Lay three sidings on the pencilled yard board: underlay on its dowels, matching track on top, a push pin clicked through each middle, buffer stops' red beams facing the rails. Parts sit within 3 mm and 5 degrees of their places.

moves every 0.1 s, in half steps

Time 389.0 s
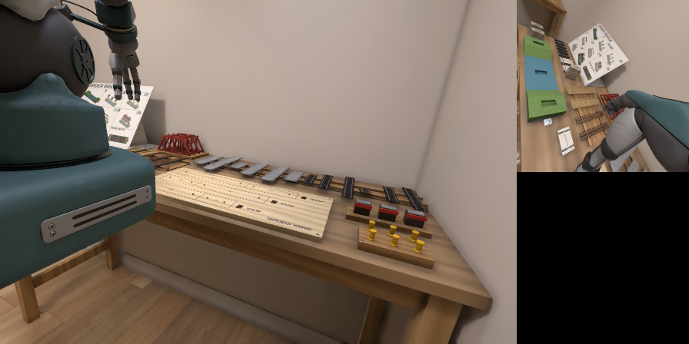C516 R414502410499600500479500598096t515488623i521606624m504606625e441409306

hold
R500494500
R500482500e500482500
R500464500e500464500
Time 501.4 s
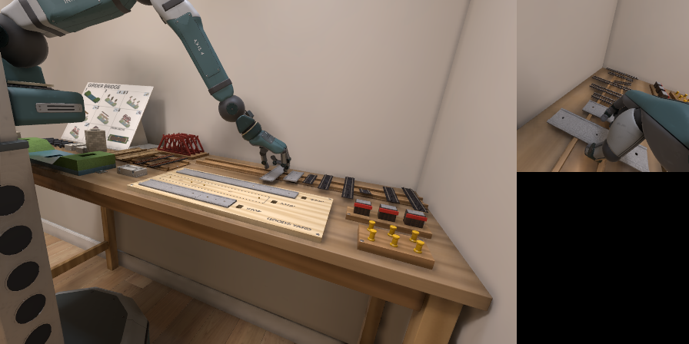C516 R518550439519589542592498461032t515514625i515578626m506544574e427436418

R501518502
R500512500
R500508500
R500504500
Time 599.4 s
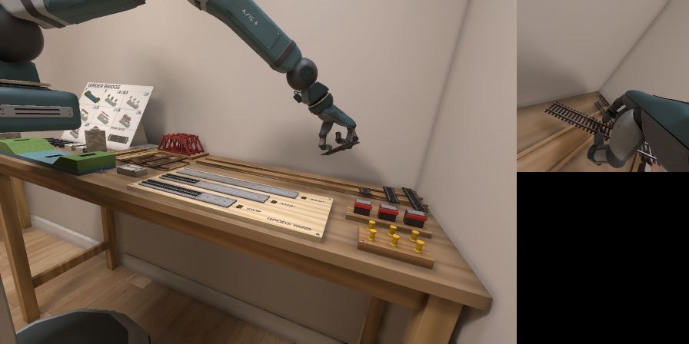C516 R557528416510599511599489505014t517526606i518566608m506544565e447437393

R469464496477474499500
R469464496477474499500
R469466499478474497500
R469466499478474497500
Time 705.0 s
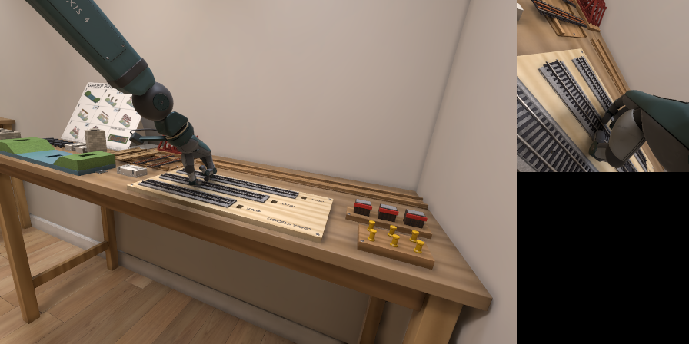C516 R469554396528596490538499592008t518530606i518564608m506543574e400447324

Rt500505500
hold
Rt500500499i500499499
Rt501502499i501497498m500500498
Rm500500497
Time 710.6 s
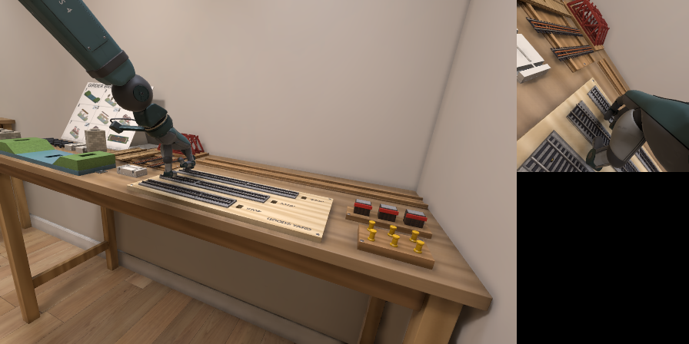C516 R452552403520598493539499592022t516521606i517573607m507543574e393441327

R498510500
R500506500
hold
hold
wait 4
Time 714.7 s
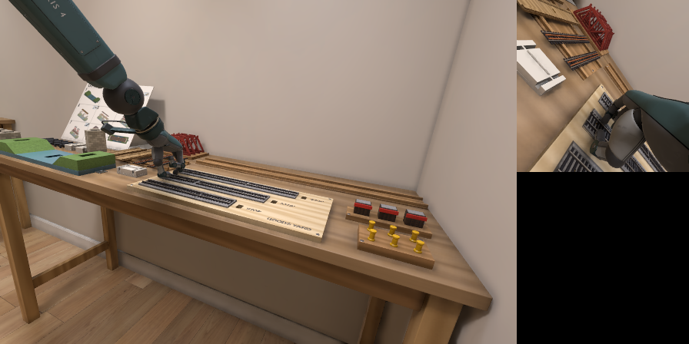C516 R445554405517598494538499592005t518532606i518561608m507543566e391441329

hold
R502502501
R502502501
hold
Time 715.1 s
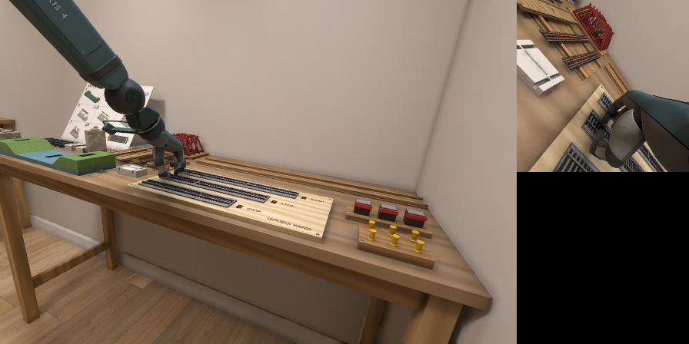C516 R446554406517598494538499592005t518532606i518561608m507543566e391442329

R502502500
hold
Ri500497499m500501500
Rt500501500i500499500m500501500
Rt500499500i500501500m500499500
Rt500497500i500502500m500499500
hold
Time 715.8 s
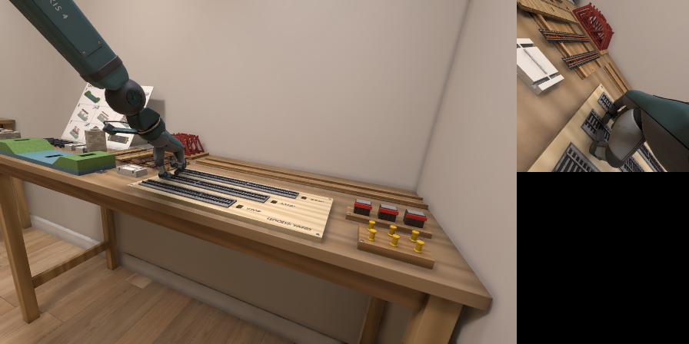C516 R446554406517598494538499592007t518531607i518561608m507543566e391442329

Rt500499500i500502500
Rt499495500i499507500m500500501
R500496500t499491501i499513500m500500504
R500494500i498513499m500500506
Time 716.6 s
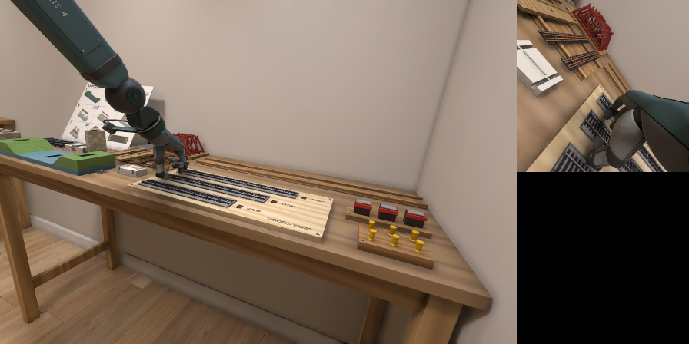C516 R446553406517598494538499592023t517521607i516574608m507544574e391441329

hold
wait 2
Rt501505499i501495500
hold
R502500500i501495500
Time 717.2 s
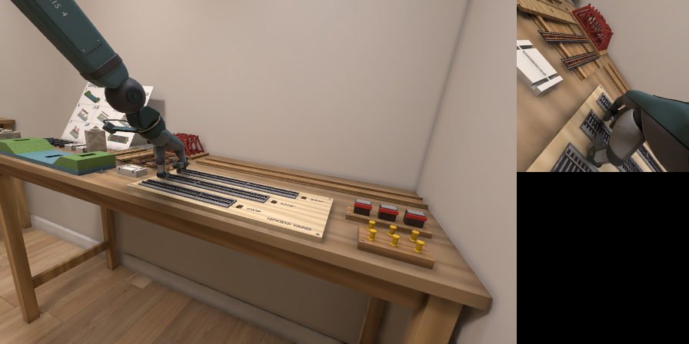C516 R446553406517598494538499592016t517525606i517569607m507544574e391441329

Rt500502500i500495500
Ri500495500
Rt500501500
Rt500502500
Rt500501500
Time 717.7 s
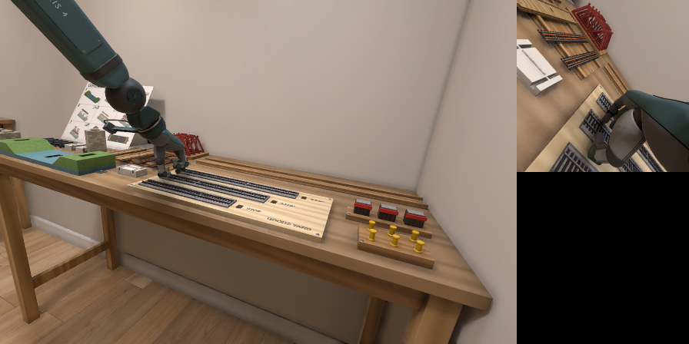C516 R446553406517598494538499592011t517528606i518564608m507544574e391441329

Rt500501499i500497499m500500499
Rt500502500i500500501m499500500
Ri500498500
R500504500i500501501m500500501
R500508500i500501500
hold
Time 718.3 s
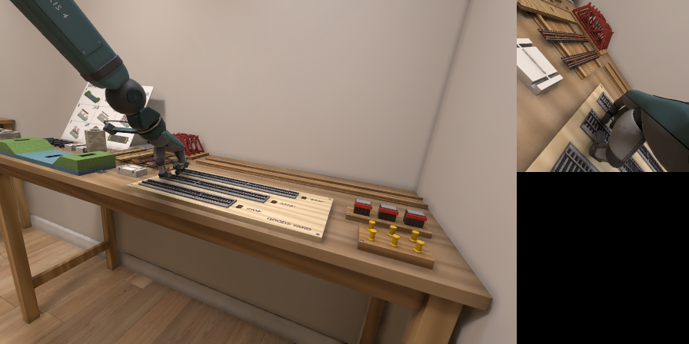C516 R446554406517598494538499592009t517530606i518563608m506544574e391442329

hold
Rt500505500i500495500
hold
hold
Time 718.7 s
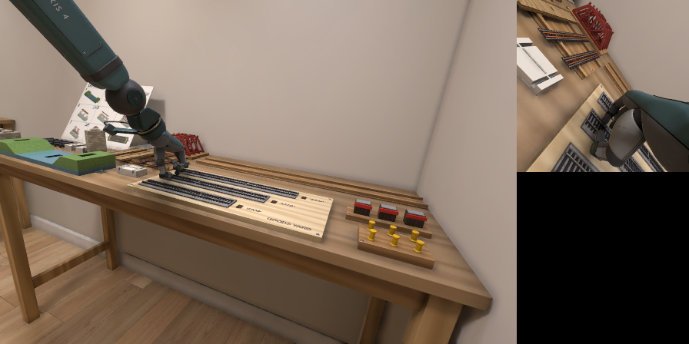C516 R446554406518598494538499592006t517532607i518561608m506544574e391442329

Rt500499499i500499499
Rt501502498i501497498m500500498
Rm500500497
Rm500500497
Rt500503499i500497499m500500497
Rm500500497
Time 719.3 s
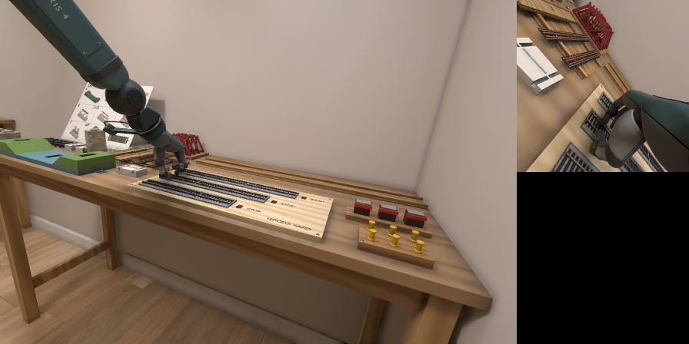C516 R446554406517598494538499592006t518532606i518561608m506544571e391442329

Rm500500497
Rm500500497
hold
Rm500500497
R502502500
hold
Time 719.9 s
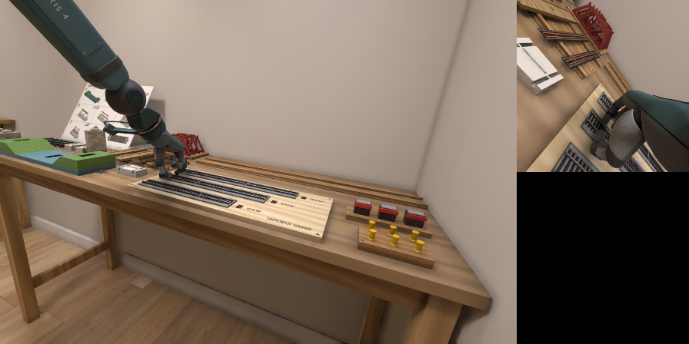C516 R446554406518598494538499592006t517532606i518561608m507544565e391442329

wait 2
Rt500502499
Rt500501500i500499500
Rt500499500i500501500
Rt500498500i500502500
Rt500498500
hold
Rt500495500i499507500m500500501
R500498500t499491501i498513500m500500505
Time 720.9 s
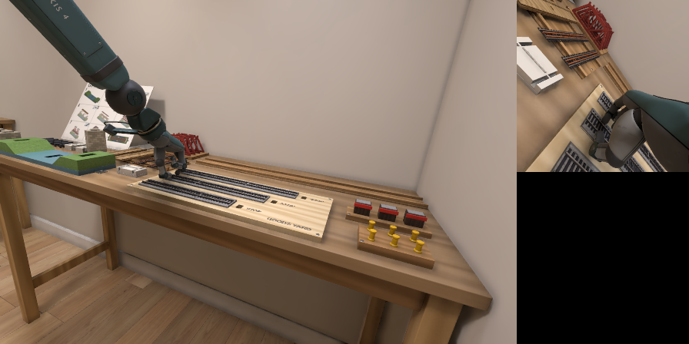C516 R446554406518598494539499592009t517529606i518563607m507544565e391442329

R500494500i498514500m500500506
Rt499495500i498510500m500500506
R502496500i500501500m500500504
Ri500497500m500500503
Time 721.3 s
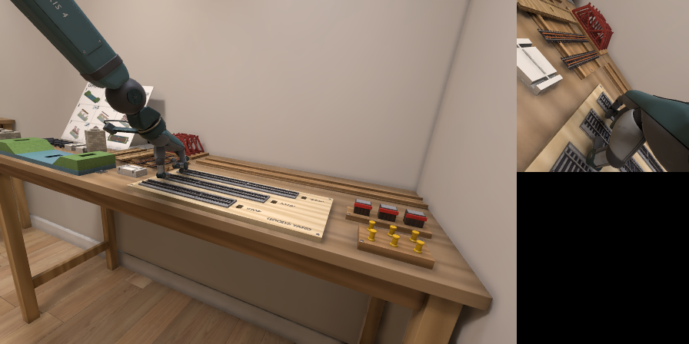C516 R446553406517598494538499592024t516521607i516577607m507544572e391442329

R500498500
hold
hold
R500486500
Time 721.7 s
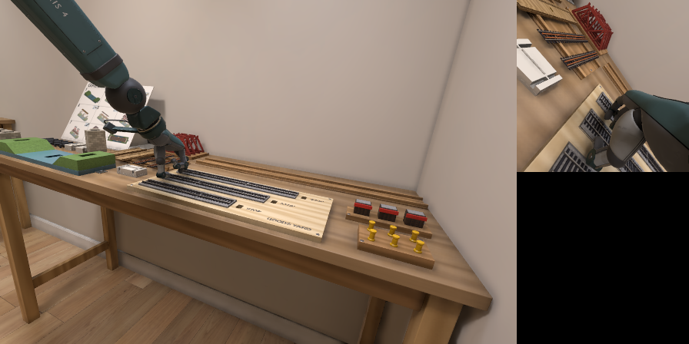C516 R446553406518598494538499592023t516521607i516573607m507544574e391441329

R500470500
R500450500
R500442498
R500456500
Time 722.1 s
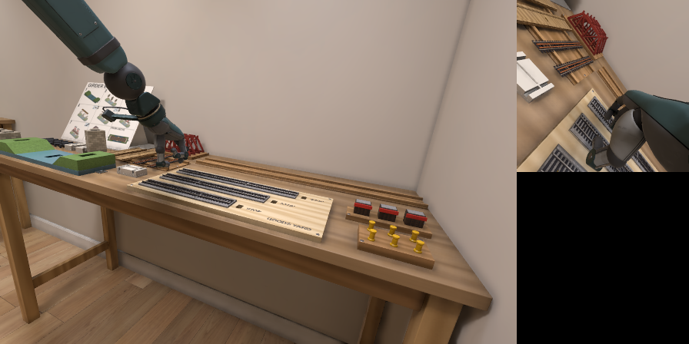C516 R446544406518598494538499592023t516521607i516573607m507544574e389436326

hold
hold
hold
Ri500500501
Rt501498504i499503506
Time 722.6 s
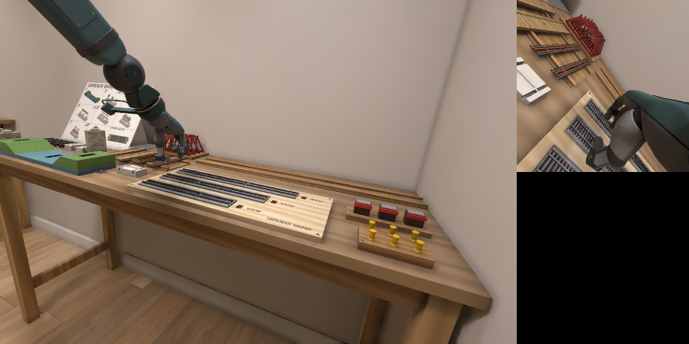C516 R446542406518598494538499592023t516521607i516573608m507544574e389434326

Rt502490513i498513515
Rt500478517i498525516
Rt499471512i500527509
Rt498477505
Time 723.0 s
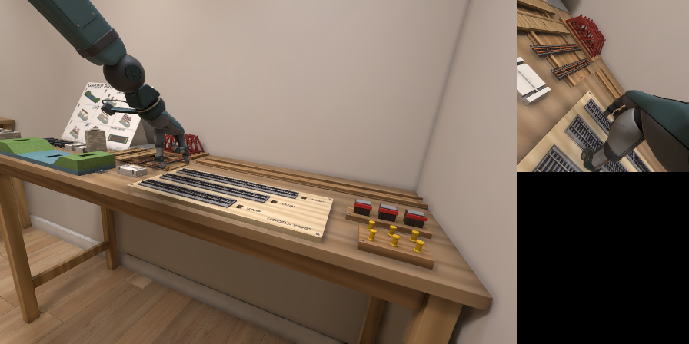C516 R446542406518598494538499592055t517501624i514598625m507544574e389434326

Rt498487499i501508499
hold
hold
hold
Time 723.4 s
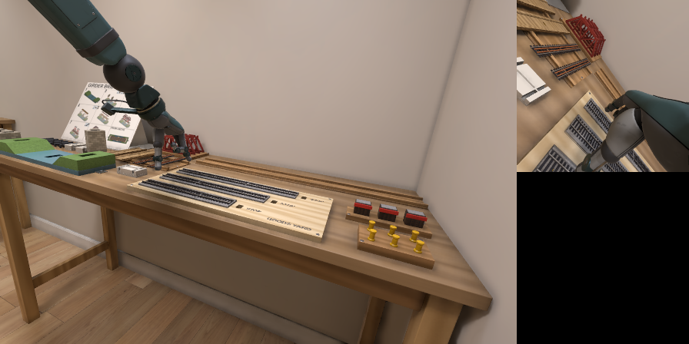C516 R446542406518598494538499592071t515488623i515606623m507544574e389434326

hold
R490494502i500499500
R479488505502498500500t500502501i500497501
R457488508502494500500i500498501
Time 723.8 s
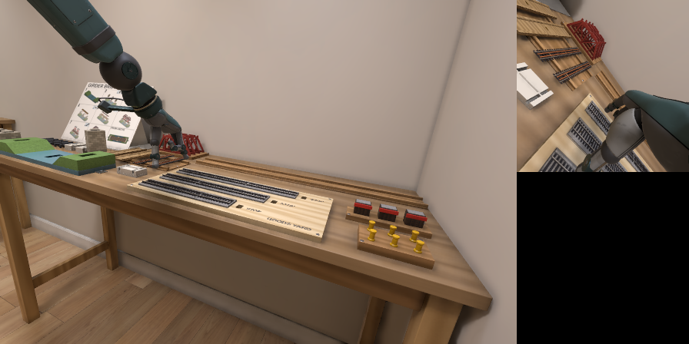C516 R444541406518598495537498593070t515489623i515604624m507544574e388433326

R437492511500492502500t500504501i500496501
R415494514500490502500
R401494515500488502500t500505501i500496501
R392494513500486502500t500505501i500499500
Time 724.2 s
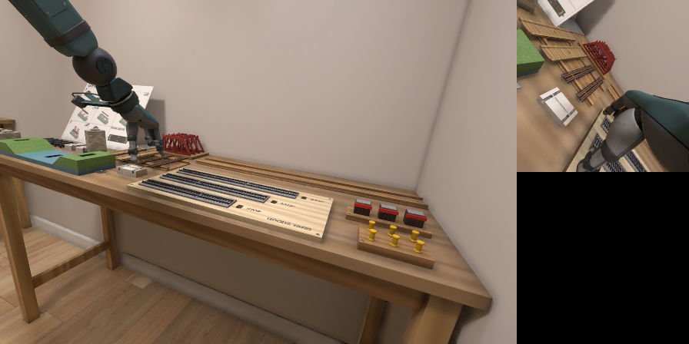C516 R426539409517598497530498595062t515493624i515596626m507544574e381428326

R392494511500486502500t500506501i500499500m500500497
R391492507499486504500t500504500i500502499m500500501
R389492502499486504500t500503500m500500501
R388494498501486504500t500503499
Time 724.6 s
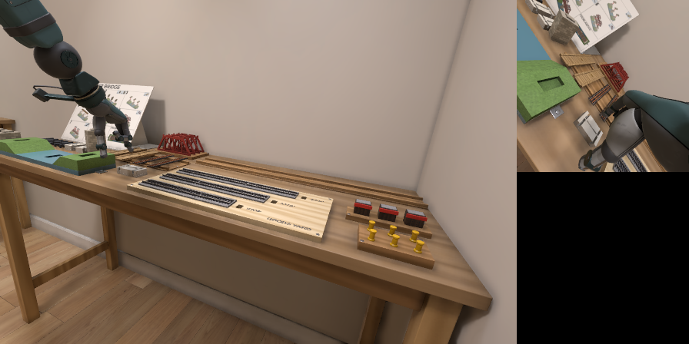C516 R404538410515599498520498598055t515499625i515593627m507544574e371422326

R389494493500484502500t500503500i500498498
R391494489499484502500t500504500i500497498
R392494485499486504500t500505500i500500499
R393492482501486504500i500511499
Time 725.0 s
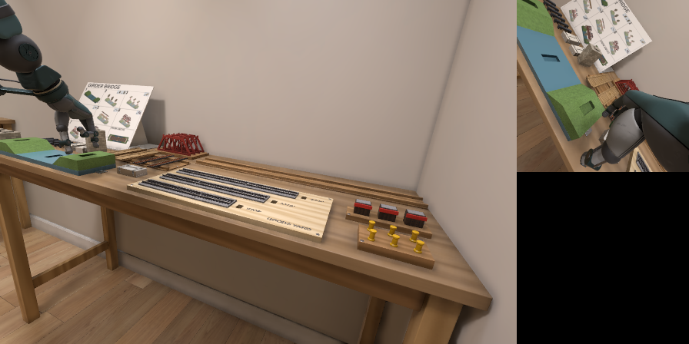C516 R382537407513599500509499600049t515504625i515592626m507544574e362417325

R392492478501484504500t500504500i500511499
R393494472499484502500t500504500
R394494468499484504500t500504500
R397492463499484504500t500504500
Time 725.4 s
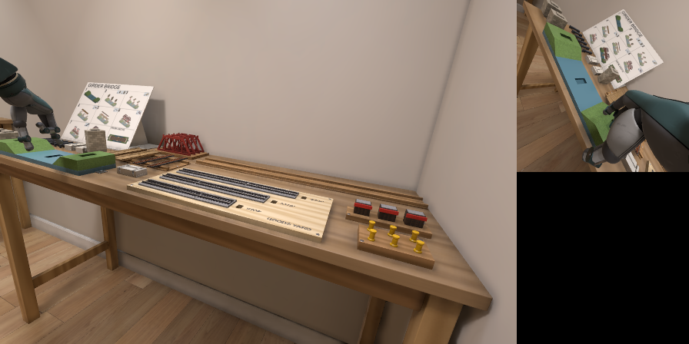C516 R360535401512599502498498600047t515508624i515597626m507544574e353412321

R398492460499484504500t500509500
R399492454499484502500t500502500i500501500
R402492449499482504500t500503500i500498500m500500497
R405494444499482504500t500507500i500494499m499500500
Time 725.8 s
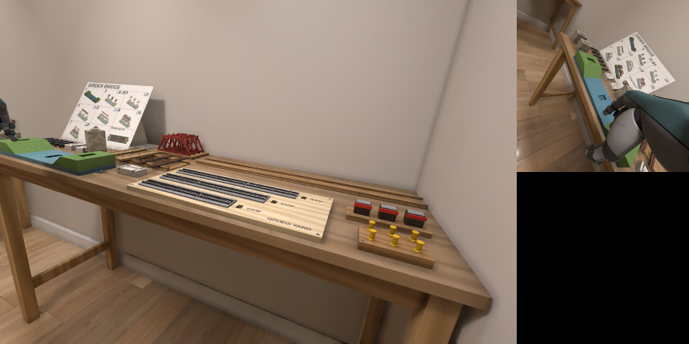C516 R341534391510600503486499599042t515513625i515596627m506544573e345407316

R406494442499482504500t500509500i500493499m500500501
R409492437499482504500t500509500i500493499
R412492432499482504500t500508500i500490500
R417492427499482504500t500508500i500489500
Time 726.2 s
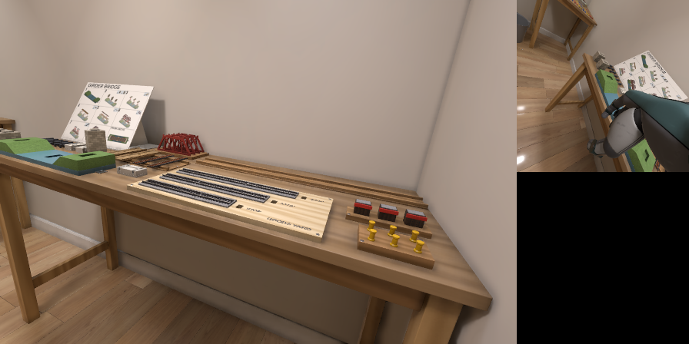C516 R323532378507600504473498596026t515523625i515585626m506544575e338403309

R423492426497482503500t500508500i500489500
R435492435497484503500t500502500i500489500
R451494450499488502500t500503500i500488500
R473498472t500502500i500487500
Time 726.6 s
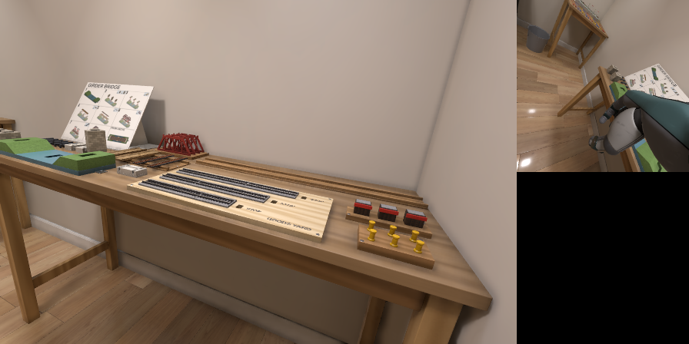C516 R312531366505600503464499593014t515528625i515571626m507544575e334400302

R487500489t500504499i500497499m500500499
Rt500508498i500496498m500500497
Rt500501499i500497499m500500499
Rt500503499i500493499m500500498
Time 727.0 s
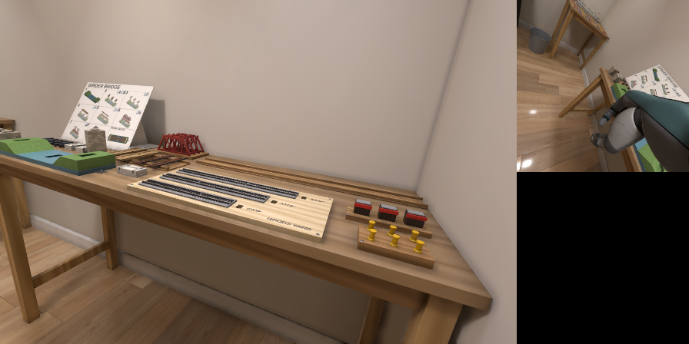C516 R311531365505600503464499593006t515533623i516565624m507544573e334399301

R500500500500500500500i500494500m500500497
hold
Rt500497501i500502501m500500503 B498500495
Rm500499503 B494500485
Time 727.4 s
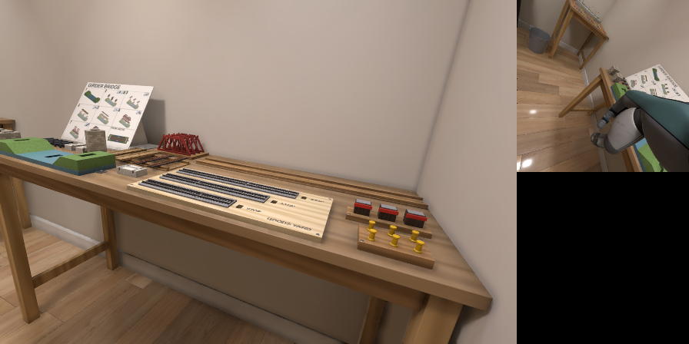C516 R312531365505600503464499593004t515533623i516561625m507543572e334399301

B489500472
Rm499500501 B484501459
R502498499 B479501447
B475501438
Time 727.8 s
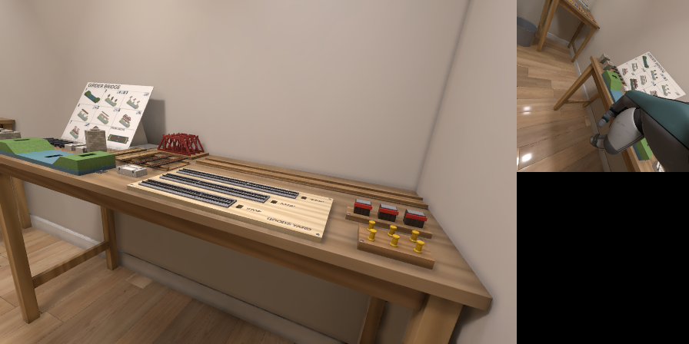C516 R328531362505600502476499597007t515531624i516563625m506543574e341399296

B472502431
R502500499 B470502424
B468502421
B468502420
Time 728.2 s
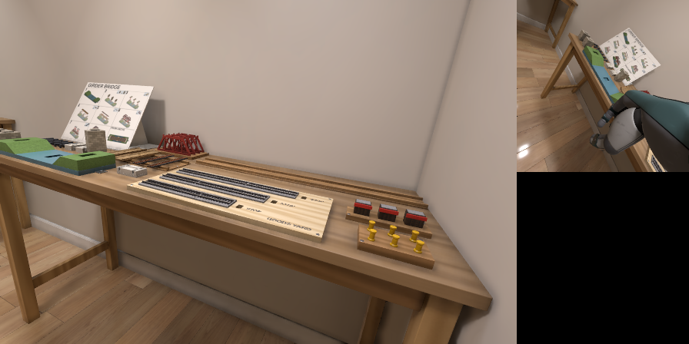C516 R354531351506600501498499600007t515531624i516563625m506543574e352399285

B468502420
B469502423
B471502429
B475502436
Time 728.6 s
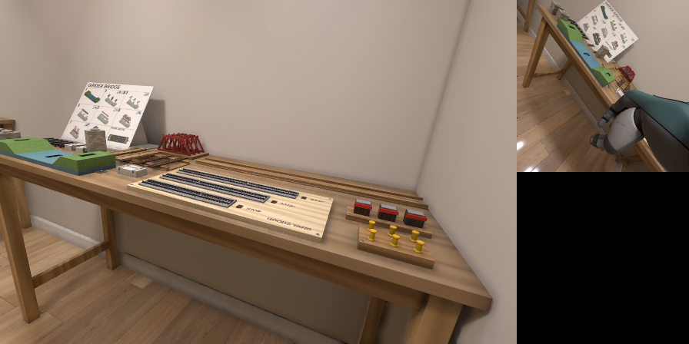C516 R377531335506600500520499598007t515531624i516563625m506543574e360399270

B478502445
B482501457
R499500502 B487501469
B492501481
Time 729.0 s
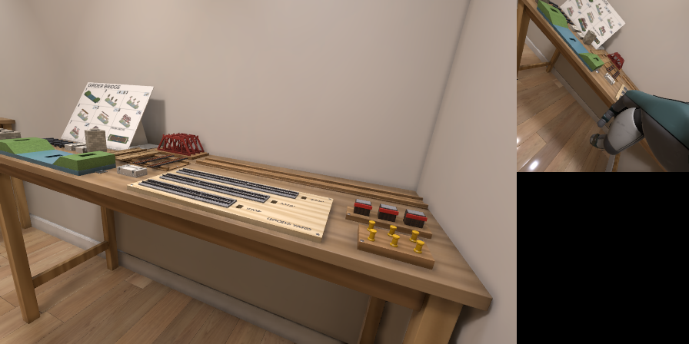C516 R387531325506600500531499595007t515531624i516563625m506543574e364399261

B498501491
R500500500 B504501493
B511500486
B518500474
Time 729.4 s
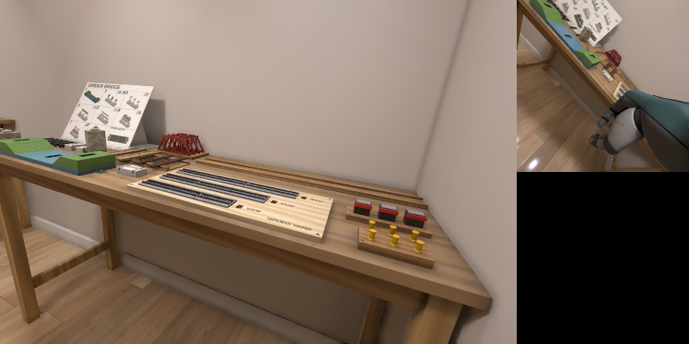C516 R391531325506600499534499594007t515531624i516563625m506543574e366399261

B525500463
B531499454
R502502501 B537498444
B543498437
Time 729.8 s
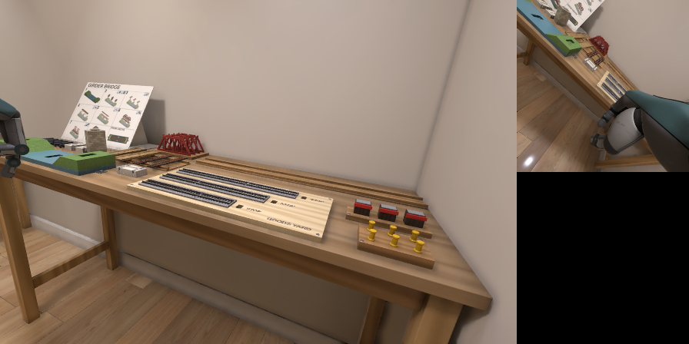C516 R413531330506600499546499589007t515531624i516563625m506543574e377399269

B547497431
R503500499 B551497425
B555496420
B558495417
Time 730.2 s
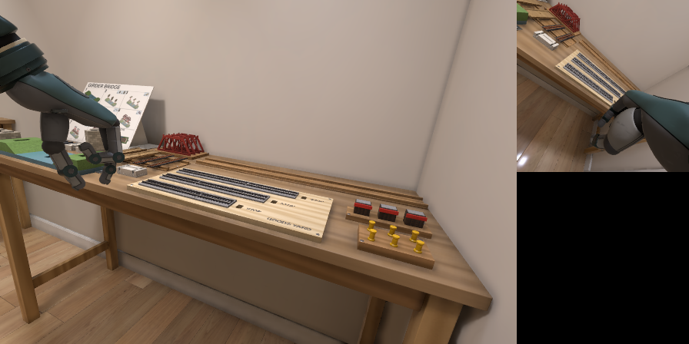C516 R448531330505600497564499577007t515531624i516563625m506543574e399399278

R502500501 B560495413
B561495414
B561495414
B560495414
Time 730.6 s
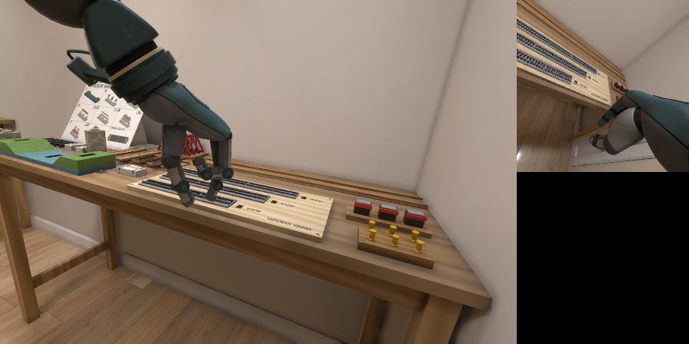C516 R488531322504600496581499559007t515531624i516563625m506543574e428399283

B558495417
B556495421
B553495426
B550496432
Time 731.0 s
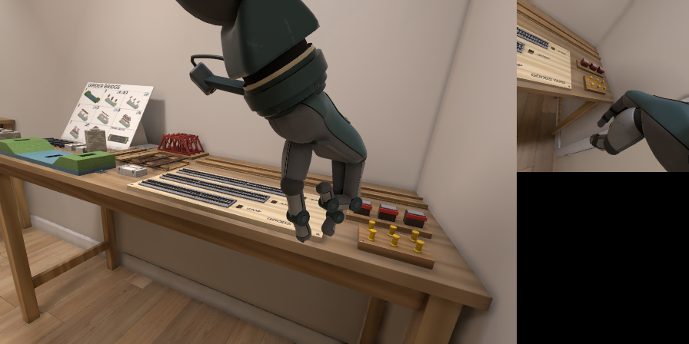C516 R522531305503600495592499539007t515531624i516563625m506543574e455399281

B545497440
B540497447
B534497453
B528498462
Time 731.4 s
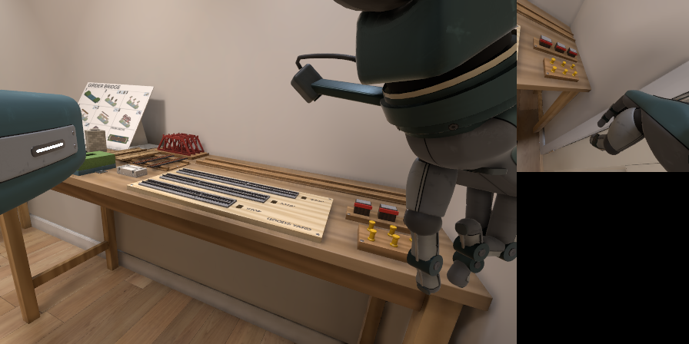C516 R542531289502600495597499524007t515531624i516563625m506543574e474399276

R498500501 B521498473
B514499482
B507499489
R498498501
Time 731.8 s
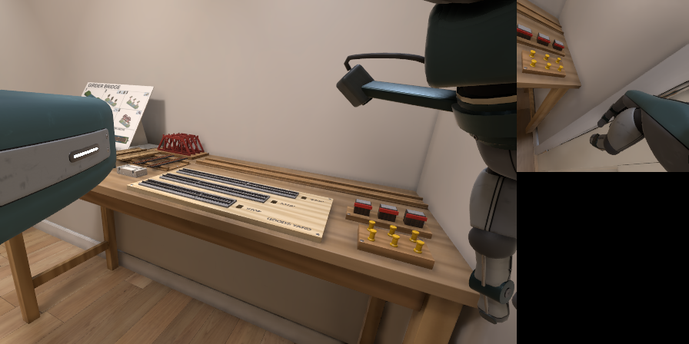C516 R548531285502600495598499520007t515531624i516563625m506543574e481399273

hold
hold
hold
hold
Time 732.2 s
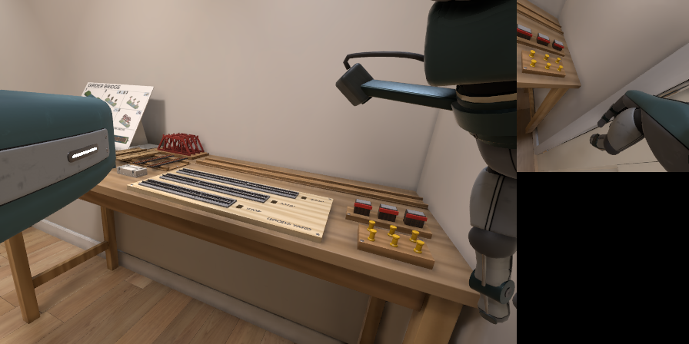C516 R548531285502600495598499520007t515531624i516563625m506543574e480399273

hold
hold
R502500504 B500500500
R510504522500496500500
R519508544503490501500
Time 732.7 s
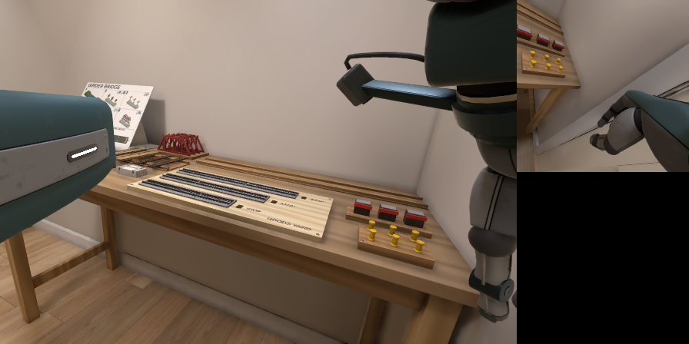C516 R549531286502600495598499521007t515531624i516563625m506543574e481400274

R527514571503486501500
R529518592503484501500
R528518604503482501500
R525518607503482501500
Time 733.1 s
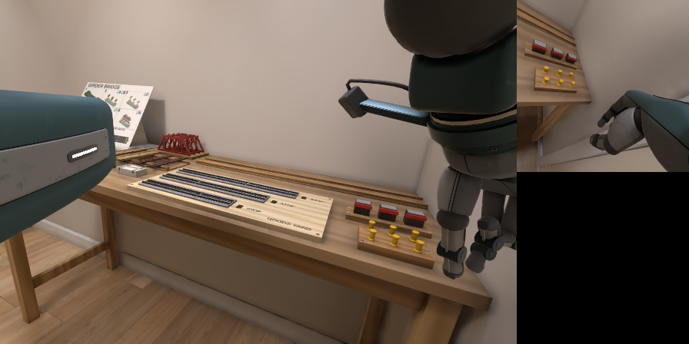C516 R554534303501600497595500531007t515531624i516563625m506543574e488404281

R519518609504482500500
R513516610504482500500
R505514602503484501500
R500514591503486501500
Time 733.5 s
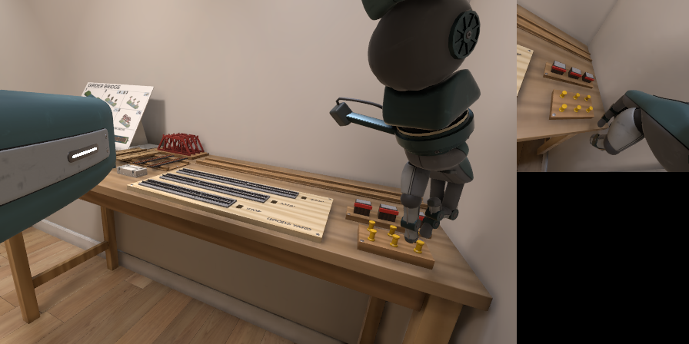C516 R558538324501600499590500543007t515531624i516563625m506543574e492409290

R498510571503490501500
R498506551503492501500
R497502528
hold
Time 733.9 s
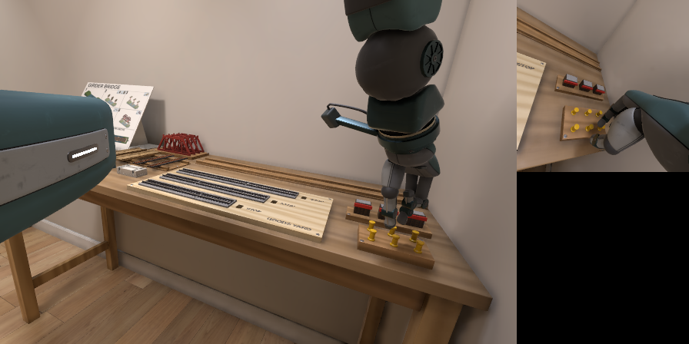C516 R558539335500600500588500548007t515531624i516563625m506543574e493412295

hold
hold
R500500500
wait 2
E507501
E527504
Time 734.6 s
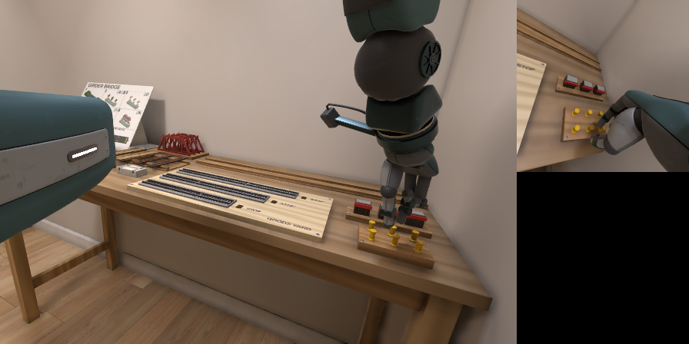C516 R558539335500600500588500548007t515531624i516563625m506543574e493412296

E558508
E592512
E623516
E644520
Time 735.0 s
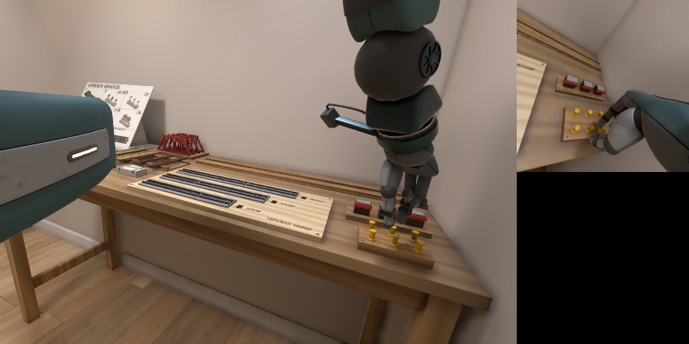C516 R558539335500600500588500548007t515531624i516563625m506543574e493412296

E655521
E653521
E640519
E615516
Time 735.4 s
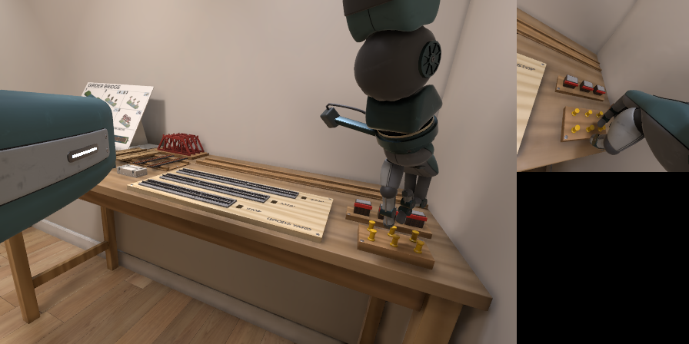C516 R558539335500600500588500548007t515531624i516563625m506543574e493412296

E582511
hold
hold
hold
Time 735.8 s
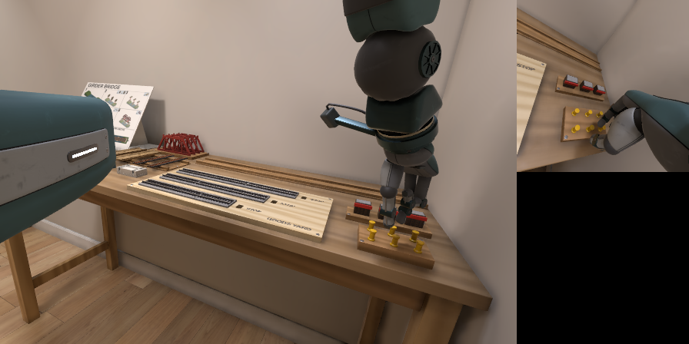C516 R558539335500600500588500548007t515531624i516563625m506543574e493412296

hold
hold
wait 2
R491512514500496500500
R483522526500494500500
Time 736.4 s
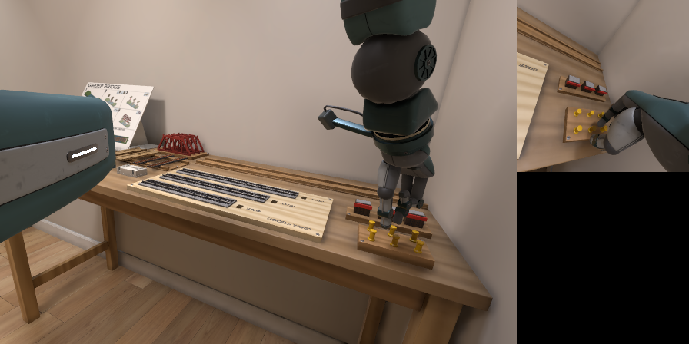C516 R556541337500600500587500550007t515531624i516563625m506543574e493413296

R483522526500494500500
R488518519500496500500
R491522514500496500500
R494528511
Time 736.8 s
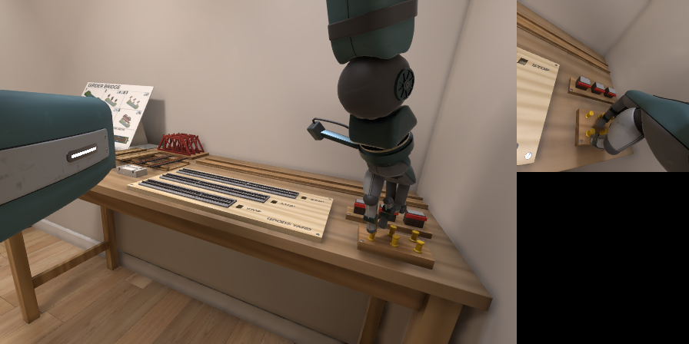C516 R554546341500600500585500553007t515531624i516563625m506543574e495415300

R497526506
R499520501
R500512500
R500508500
